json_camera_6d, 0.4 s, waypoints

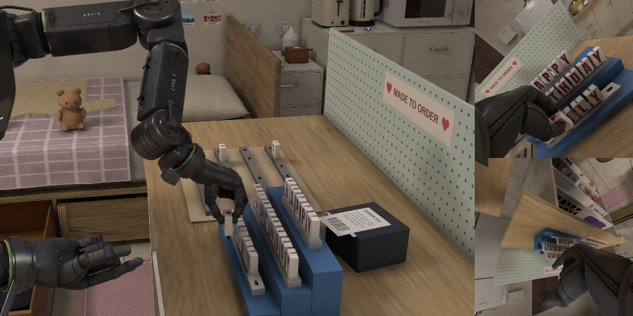R -134 122 753, 96 -27 2, 9 39 92, 29, tips 12 11 104, 12 68 105, 5 37 62, -9 34 56, -18 33 50. L -15 106 1107, 13 90 41, -97 20 -12, 10, tips 12 -26 105, 20 -47 106, 5 -49 105, -8 -34 48, -18 -34 44. Base. Camera 627, 1 -92 -38
{"right": {"position": [-0.134, 0.122, 0.753], "rotation": [0.261, 0.880, -0.398, 0.089, 0.388, 0.917], "gripper": 0.029, "thumb": [0.012, 0.011, 0.104], "index": [0.012, 0.068, 0.105], "middle": [0.005, 0.037, 0.062], "ring": [-0.009, 0.034, 0.056], "little": [-0.018, 0.033, 0.050]}, "left": {"position": [-0.015, 0.106, 1.107], "rotation": [0.186, 0.381, -0.906, -0.973, 0.196, -0.118], "gripper": 0.010, "thumb": [0.012, -0.026, 0.105], "index": [0.020, -0.047, 0.106], "middle": [0.005, -0.049, 0.105], "ring": [-0.008, -0.034, 0.048], "little": [-0.018, -0.034, 0.044]}, "base": [0.000, 0.000, 0.000]}

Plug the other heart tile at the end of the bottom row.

{"right": {"position": [-0.133, 0.122, 0.753], "rotation": [0.262, 0.880, -0.397, 0.088, 0.388, 0.917], "gripper": 0.029, "thumb": [0.012, 0.011, 0.104], "index": [0.013, 0.068, 0.105], "middle": [0.005, 0.037, 0.062], "ring": [-0.009, 0.034, 0.055], "little": [-0.018, 0.033, 0.050]}, "left": {"position": [0.011, 0.147, 1.017], "rotation": [0.178, 0.376, -0.909, -0.976, 0.183, -0.116], "gripper": 0.000, "thumb": [0.014, -0.039, 0.101], "index": [0.018, -0.039, 0.103], "middle": [0.005, -0.044, 0.103], "ring": [-0.008, -0.034, 0.048], "little": [-0.018, -0.034, 0.044]}, "base": [0.000, 0.000, 0.000]}
